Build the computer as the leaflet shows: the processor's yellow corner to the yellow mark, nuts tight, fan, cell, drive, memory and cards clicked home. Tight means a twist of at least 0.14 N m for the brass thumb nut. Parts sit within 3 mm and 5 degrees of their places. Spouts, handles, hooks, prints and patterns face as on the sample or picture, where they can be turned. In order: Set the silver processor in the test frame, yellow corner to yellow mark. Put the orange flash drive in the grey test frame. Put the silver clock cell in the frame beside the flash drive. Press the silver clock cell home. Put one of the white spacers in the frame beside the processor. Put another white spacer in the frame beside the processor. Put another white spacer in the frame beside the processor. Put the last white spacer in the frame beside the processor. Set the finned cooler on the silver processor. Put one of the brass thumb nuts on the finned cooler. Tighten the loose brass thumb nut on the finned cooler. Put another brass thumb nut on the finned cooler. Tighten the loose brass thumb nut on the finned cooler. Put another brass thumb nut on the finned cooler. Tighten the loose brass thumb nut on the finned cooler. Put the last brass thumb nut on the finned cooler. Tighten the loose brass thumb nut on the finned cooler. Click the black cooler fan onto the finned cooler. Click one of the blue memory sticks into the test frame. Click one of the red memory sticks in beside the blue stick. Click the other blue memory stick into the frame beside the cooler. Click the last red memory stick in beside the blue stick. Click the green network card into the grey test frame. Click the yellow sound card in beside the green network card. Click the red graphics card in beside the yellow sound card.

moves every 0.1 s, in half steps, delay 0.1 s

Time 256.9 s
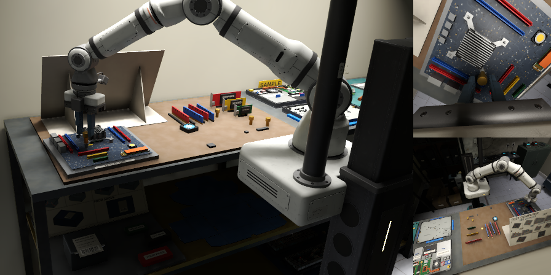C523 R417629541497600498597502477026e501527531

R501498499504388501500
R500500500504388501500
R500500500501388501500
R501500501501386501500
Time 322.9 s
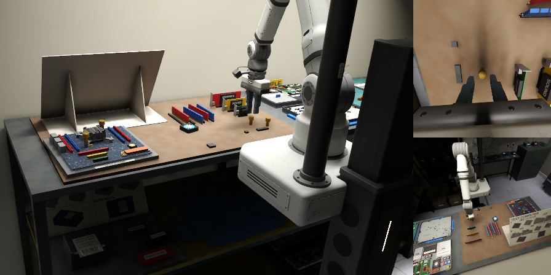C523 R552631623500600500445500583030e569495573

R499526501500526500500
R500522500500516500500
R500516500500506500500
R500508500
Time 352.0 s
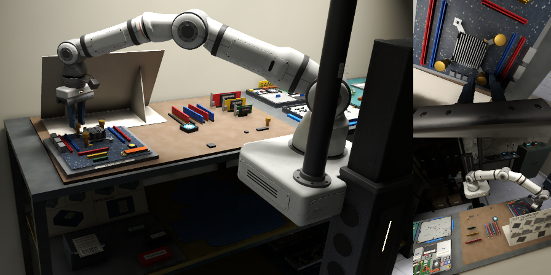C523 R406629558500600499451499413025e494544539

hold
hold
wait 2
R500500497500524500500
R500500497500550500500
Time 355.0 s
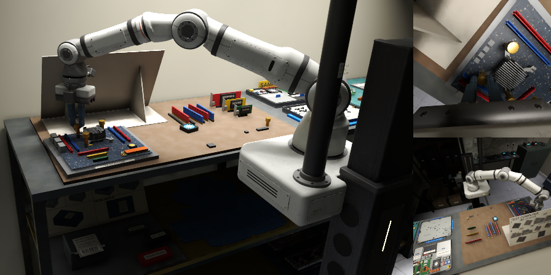C523 R406629558500600499595500469018e494544539

R500498497500604500500
R500498497500604500500
R499498499499606499500
R500498497497600500500
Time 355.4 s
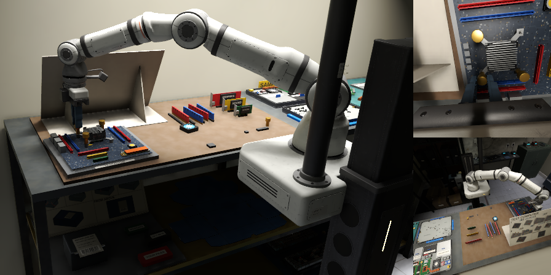C523 R406629558500600499546500411018e494544539

R501498499499572501500
R501498499500542500510
R501498499500520500508
hold
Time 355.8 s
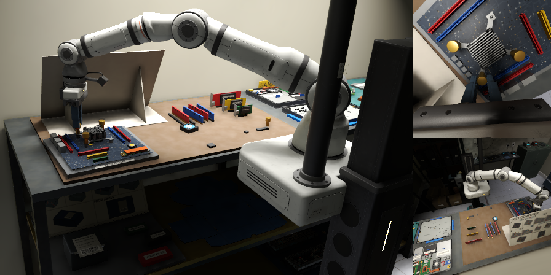C523 R406629558499600499501499400019e494544539

R500498500
R499500501500496500500
R500500500500476500500
R500500500500452500500
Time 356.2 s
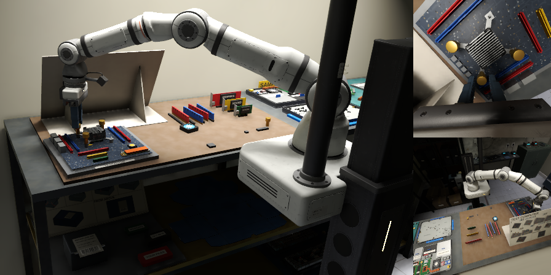C523 R406629558499600499503499400026e494543539

R500500500500422500500
R500500500500400500500
R500500500501390501500
R500500500501388501500
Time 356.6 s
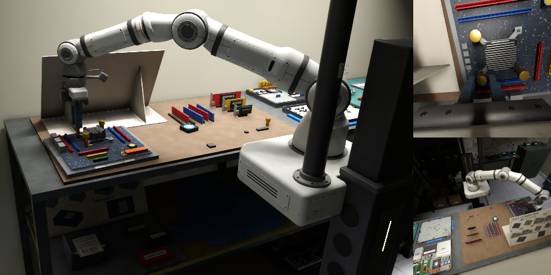C523 R406629558499600499560499420026e494544539

R501498499501388501500
R500498500500388500500
R500498500500386500500
R500500500501386501500
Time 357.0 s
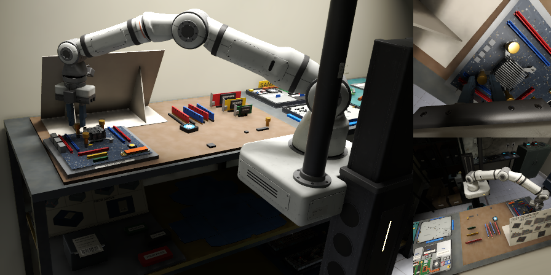C523 R406628558500600499600500491026e494544539

R501500501501388501500
R501500499501388501500
R500500500500388500500
R500500500500388500500
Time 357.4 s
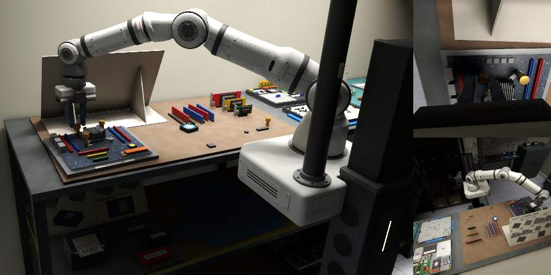C523 R406629558499600499573501568026e494544539

R500500500501388501500
R500500500501388501500
R500498500501388501500
R500500500501392501500
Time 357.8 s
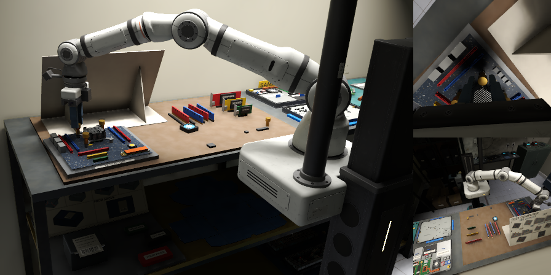C523 R406629558499600499498501600026e494544539

R501500499500422500500
R501498499500456500500
R500498500500480500500
hold
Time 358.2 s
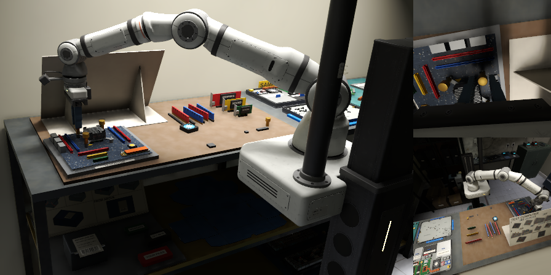C523 R406629557499600499451501587026e494544539

hold
R500500500500502500474
hold
hold
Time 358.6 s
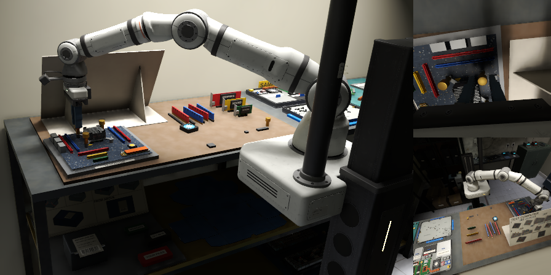C523 R406628558500600499450501587022e494544539

hold
hold
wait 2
R501500499500522500500
R501500499500548500500
